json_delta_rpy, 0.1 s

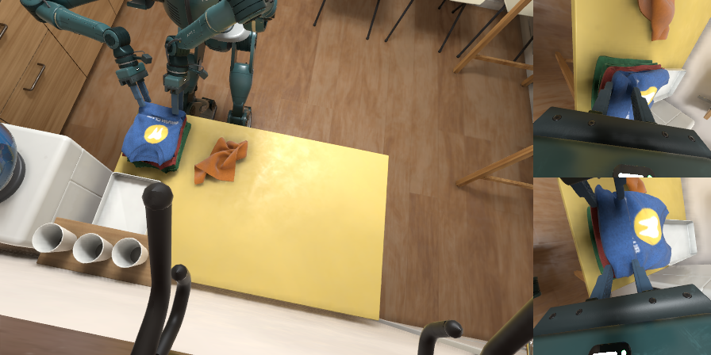R 415 -118 870, 57 37 -73, 79 0 61, 34. L 416 2 867, 61 0 -80, 80 0 61, 34. Base. Camera 929 368 1796, -33 -1 -94, -19 98 6

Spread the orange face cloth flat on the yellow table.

{"right": {"position": {"x": -2.0, "y": 0.4, "z": 5.5}, "rotation": {"roll": -0.1, "pitch": 1.1, "yaw": 0.0}, "grip": 0.33}, "left": {"position": {"x": -2.1, "y": 0.1, "z": 5.8}, "rotation": {"roll": 0.0, "pitch": 1.0, "yaw": 0.0}, "grip": 0.33}}
